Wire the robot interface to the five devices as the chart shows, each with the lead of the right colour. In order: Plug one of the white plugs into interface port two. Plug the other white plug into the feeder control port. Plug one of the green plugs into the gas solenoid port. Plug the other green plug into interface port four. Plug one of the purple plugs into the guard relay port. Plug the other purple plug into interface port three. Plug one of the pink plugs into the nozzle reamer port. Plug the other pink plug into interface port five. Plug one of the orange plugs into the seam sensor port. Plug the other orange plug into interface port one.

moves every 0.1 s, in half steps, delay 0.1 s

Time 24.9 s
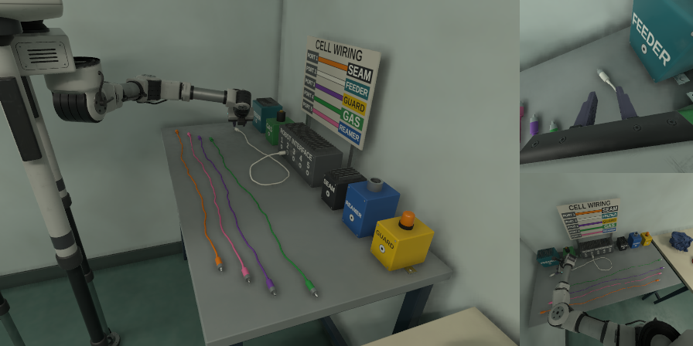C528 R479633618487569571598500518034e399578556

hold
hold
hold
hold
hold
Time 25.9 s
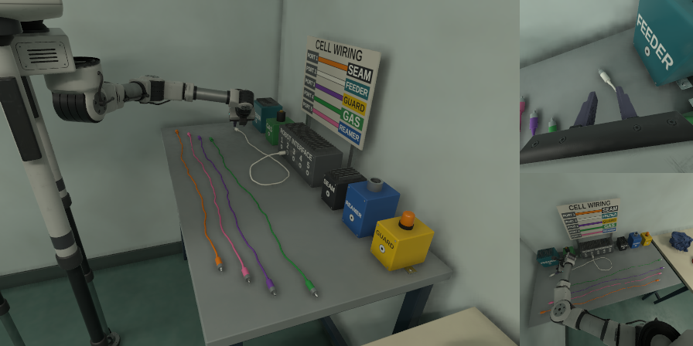C528 R479633618485570570598500521034e400578556

hold
hold
R498504512500492500500
R494508525500486500500
R492516537500476500500
R487518544500472500500
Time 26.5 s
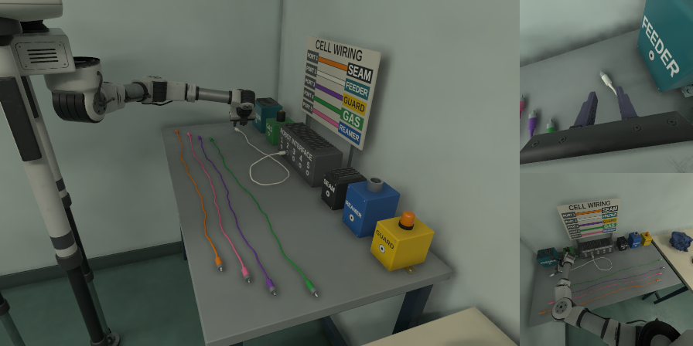C528 R478635623479570568595500530034e405579554

R488520547499470502500
R488518547501470503500
R492520535502476501500
R492520523502484501500
R496522511
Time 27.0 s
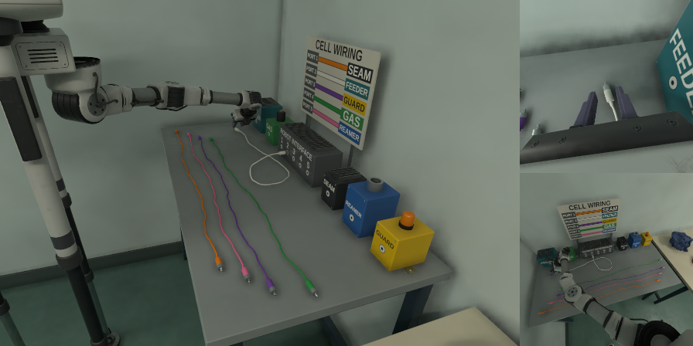C528 R475640632464570562586500550034e422582547

R498522506500498500500
R499522502
R500520500
R500514500
hold
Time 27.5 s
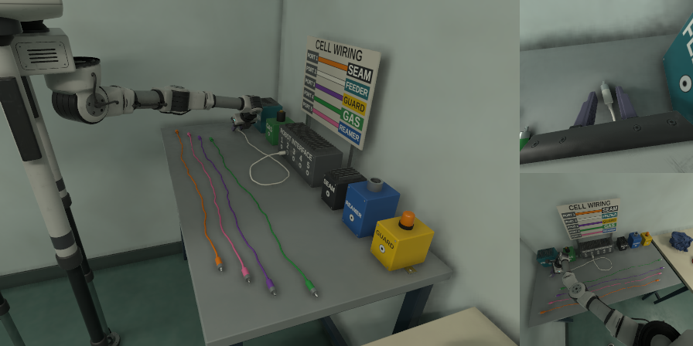C528 R475645633463570562586500551034e425585544

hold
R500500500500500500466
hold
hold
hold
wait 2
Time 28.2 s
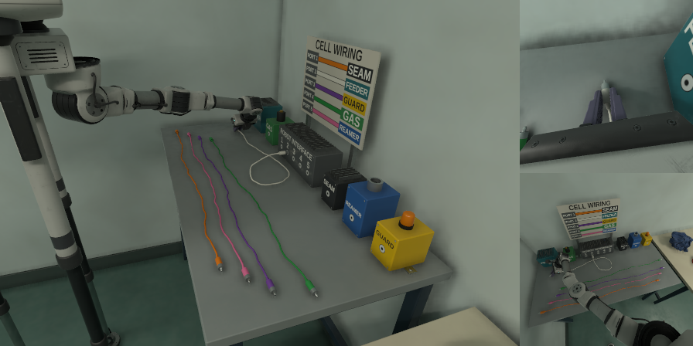C528 R475645633463570562586500551014e425585544

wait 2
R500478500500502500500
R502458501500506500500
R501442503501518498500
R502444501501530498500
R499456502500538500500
